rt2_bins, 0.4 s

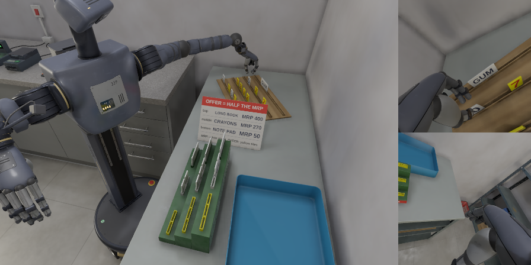R 369 -359 1155, 0 0 -100, 98 -17 0, 96, tips 15 -12 123, 21 106 124, 4 106 125, -13 107 122, -28 104 102. L 204 863 961, 1 0 -100, -61 -79 0, 16, tips 15 -31 125, 24 -62 126, 7 -62 125, -10 -40 66, -22 -39 60. Base. Camera 884 -344 1641, -51 55 -66, 74 67 -1

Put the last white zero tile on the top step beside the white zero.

0 128 128 128 128 128 128 0 128 128 128 128 128 128 128 128 128 128 128 128 128 128 128 124 136 114 129 128 129 213 128 128 128 128 128 128 128 128 128 128 128 128 128 128 128 128 128 128
